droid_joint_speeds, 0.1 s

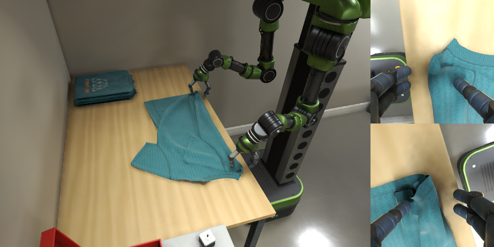R joints 3 -16 134 -9 -74 -167, 415 -251 854, 7 0 -100, -96 28 -6, 60, tips 0 -39 146, 12 38 147, -12 38 147. L joints 25 -12 130 22 -80 150, 416 333 853, 6 1 -100, 99 -13 6, 60, tips 0 39 145, 12 -38 146, -12 -38 146. Torso joints 579. Base. Camera 874 994 1716, -22 -74 -64, -96 28 1

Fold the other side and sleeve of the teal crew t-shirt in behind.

[0.02, -0.02, 0.04, 0.01, -0.02, -0.02, 0.53, 0.000, 0.000, 0.000, 0.000, 0.000, 0.000, 0.000, 0.000, 0.000, 0.00, 0.07, -0.01, -0.02, -0.17, 0.07, 0.52, 0.000, 0.000, 0.000, 0.000, 0.000, 0.000, 0.000, 0.000, 0.000, 0.000, 0.000, 0.000, 0.00]
